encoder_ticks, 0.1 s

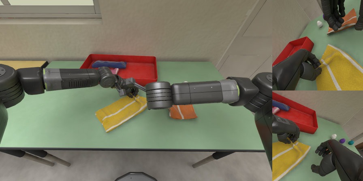R joints 93 29 -90 124 50 -104 123, 451 -75 91, 8 13 -99, 87 -49 1, 39, tips 15 20 124, 21 74 126, 4 74 126, -13 75 122, -28 77 109. L joints 100 29 -112 90 88 -28 9, 555 21 22, 2 -8 -100, -58 81 -8, 1, tips 16 -41 122, 21 -57 124, 4 -58 124, -13 -55 122, -27 -56 109. Torso joints 210. Base. Head 0 40. Camera 139 0 516, 68 0 -73, 0 -100 0
3106,2378,1019,3456,2613,864,3444,39,15,20,124,21,74,126,4,74,126,-13,75,122,-28,77,109,3185,2379,778,3069,3047,1727,2153,1,16,-41,122,21,-57,124,4,-58,124,-13,-55,122,-27,-56,109,210,0,0,2048,2049,2503

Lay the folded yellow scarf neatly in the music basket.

3114,2363,1007,3434,2622,868,3448,41,15,20,124,21,75,126,4,74,125,-13,76,122,-28,77,109,3143,2392,841,3026,3203,1691,1963,0,16,-48,120,20,-52,123,4,-57,124,-13,-54,122,-27,-56,109,209,0,0,2048,2049,2503
